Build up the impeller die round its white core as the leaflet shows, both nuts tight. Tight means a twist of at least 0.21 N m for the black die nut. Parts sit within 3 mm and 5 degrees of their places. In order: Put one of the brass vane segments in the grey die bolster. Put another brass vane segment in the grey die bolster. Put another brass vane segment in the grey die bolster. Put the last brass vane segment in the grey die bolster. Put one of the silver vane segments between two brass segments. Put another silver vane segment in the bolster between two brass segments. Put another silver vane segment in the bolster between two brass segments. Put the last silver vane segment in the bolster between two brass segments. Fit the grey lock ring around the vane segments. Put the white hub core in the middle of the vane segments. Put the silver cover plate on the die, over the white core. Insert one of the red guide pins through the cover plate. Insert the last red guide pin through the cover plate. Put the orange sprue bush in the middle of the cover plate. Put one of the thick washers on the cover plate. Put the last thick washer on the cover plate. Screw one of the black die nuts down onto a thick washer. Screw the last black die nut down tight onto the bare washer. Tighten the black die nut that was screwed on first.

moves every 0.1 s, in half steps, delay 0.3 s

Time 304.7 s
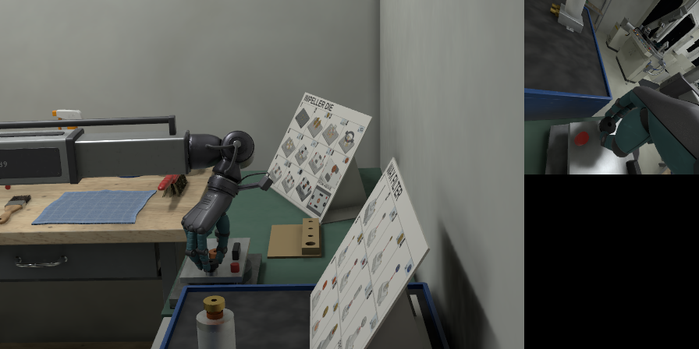C517 R470653599501600500433500426026t516528622i524569623m506569623r492529565l483531556e461603622

R499500501497386500500i500501500m500501500
R499498501497384500500t500499500
R499500501499384499500r499500501l500500502
R500500500500384497500t500499500r499500503l500499505
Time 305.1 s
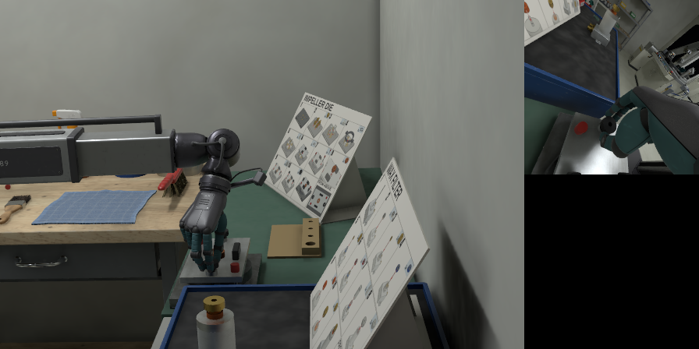C517 R470653599499600501480501402029t516527622i524571623m506571623r493529565l483531556e445602626

R499500499500384497500m500499500l500500508
R499498499500386497500r500500503l500501506
R499498499500388497500r500501503l500501504
R500500497500390497500r500501503
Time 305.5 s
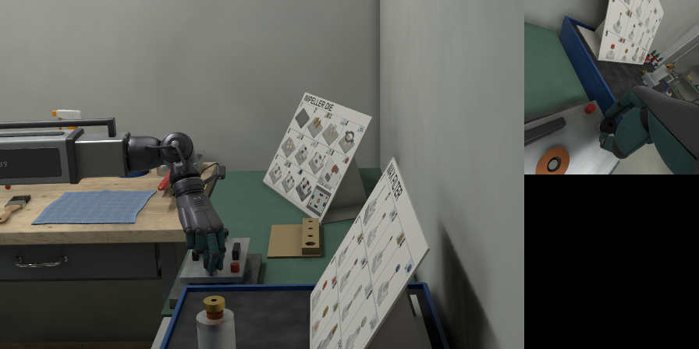C517 R470653599498600500563502422030t515526622i524571623m506571623r492529568l483530559e424602617

R501500496500392497500r499501503l500501502
R503500497501390499500r499501503l500501502
R503500497503386500500r499501503l500501502
R504500499503386500500l500500504
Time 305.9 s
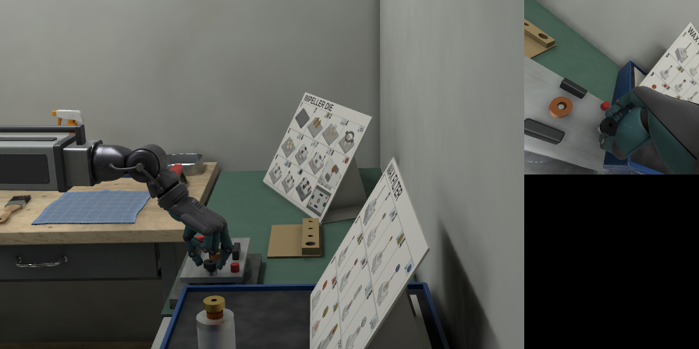C517 R469653599499600499600501495030t515525622i524571623m506571623r492530572l483531564e419602600

R503500500503386500500r500500502l500500504
R503500500501384501500r500500502l500501502
R503500500503384503500l500501502
R504500501503384503500l500501502
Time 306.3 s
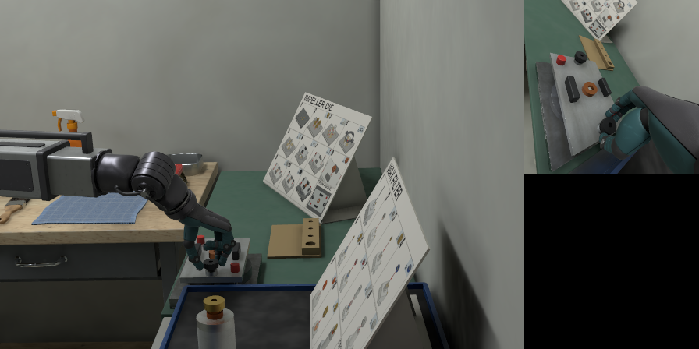C517 R470653599500600498569501572030t515525622i524571623m506570623r491531576l482531567e432602583

R504500501500384503500r500501500
R504500501500396503500
R504500501501438504500
R501500501500478503500
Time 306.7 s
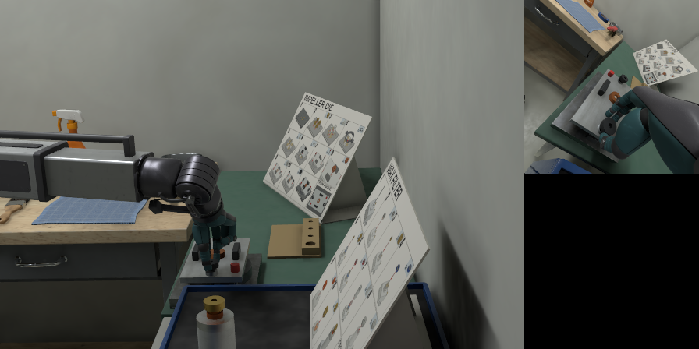C517 R470653599502600500489501599030t515525622i524571623m506570623r491531578l482532570e455602580

hold
hold
hold
hold
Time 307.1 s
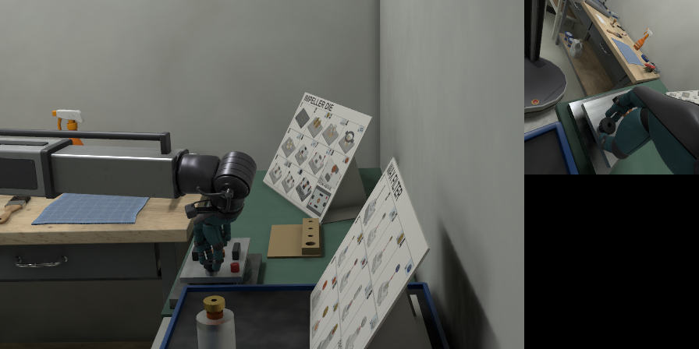C517 R470653599501600500452500588030t515525622i524571623m506570623r491532578l482532570e463602582

hold
R501502501
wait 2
Ri500498500m500499500
R501500501500502500500t500503501i500495500m500496500
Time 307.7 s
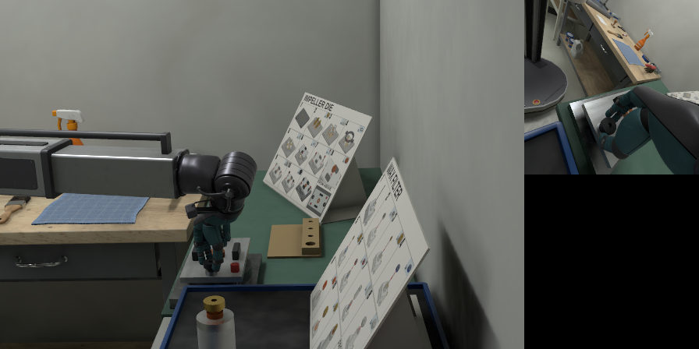C517 R470654599501600500452500588030t515525622i524571623m506570623r491532578l482532570e463603582

Rt500503499i500497499m500497499
R501500501499502501500t501515496i499491498m500491497r500499497l501500498
R500500500499510501500t502520493i499489498m500489496r500499496l502499496
R500500500500550500500t502522492i498488498m499488496r500499496
R500498500500594500500t502523491i498488497r500499496l502499496
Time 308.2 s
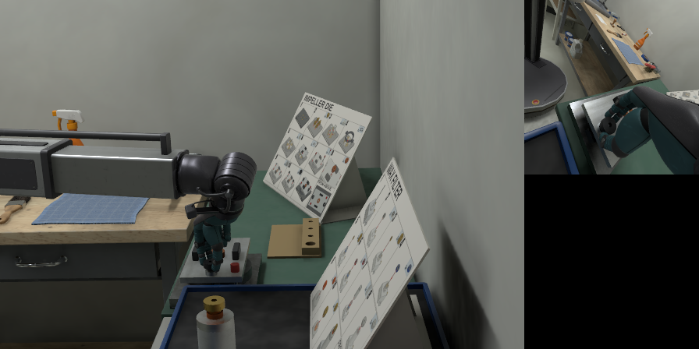C517 R470654599501600500453500588026t515527622i524568623m506568623r491532578l482532570e463603582

R499498501500614500500t503519493i498489497r500499496l501499496
R500500500501616499500t503516495i499491498m500491497r500499496l501499496
R500498500501616499500t503514495i499493498m500493497r500499496l501499496
R499498501500618497500t502512497r500499496l501500497
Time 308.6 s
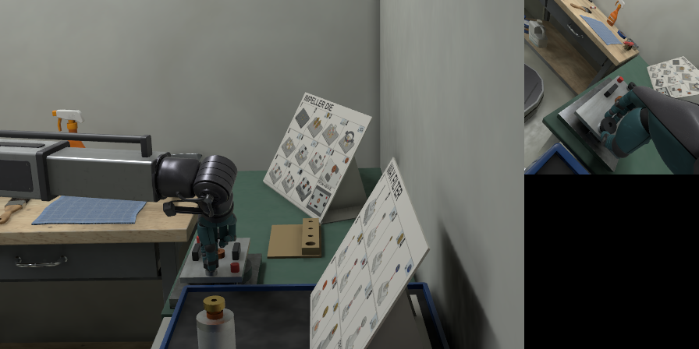C517 R470654598499600499509501600022t514529621i524566623m505566623r491530573l483531564e448603578

R500498503500618497500t502510497i498494499m500494498r500499496l500500498
R500498503500616497500i498493499r500499496l500501498
R500498503499614499500t502512496r500500496
R500498503499610499500t502511497r500500496l500501498
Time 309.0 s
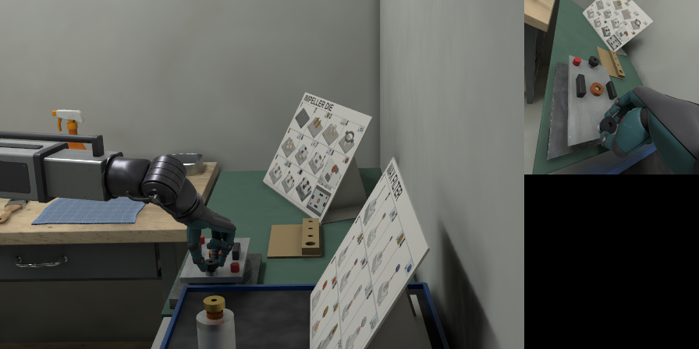C517 R470654599499600501583501556023t515529621i524567623m506567622r492529569l484530559e426603587

R501498504497610497500t502509497
R503498506497610497500i499493498m500494498r500500497
R503498506499612499500t502508498i499494499
R503498503499614499500m500495498
